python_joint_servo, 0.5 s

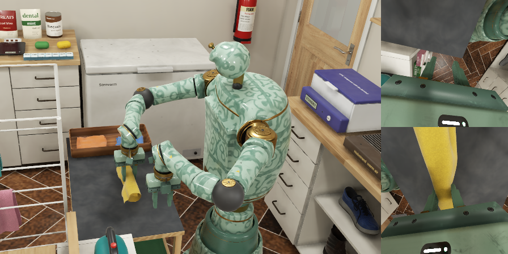R joints 83 13 -84 89 113 -112 18, 473 -12 77, 0 0 -100, 100 6 0, 29. L joints 97 55 -94 125 120 -104 14, 394 216 123, -1 -1 -100, -100 -1 1, 40. Torso joints 318. Base. Camera 712 1372 1132, -28 -82 -50, -96 28 8
right.servo_j([1.456, 0.223, -1.471, 1.548, 1.970, -1.963, 0.316])
right.gripper.move(0.029)
left.servo_j([1.696, 0.952, -1.649, 2.185, 2.097, -1.814, 0.240])
left.gripper.move(0.040)
torso.move(0.318)
base.move(0.000, 0.000, 0.000)

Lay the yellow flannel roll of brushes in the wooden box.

right.servo_j([1.493, 0.287, -1.441, 1.580, 2.066, -2.032, 0.158])
right.gripper.move(0.019)
left.servo_j([1.696, 0.951, -1.649, 2.185, 2.097, -1.815, 0.241])
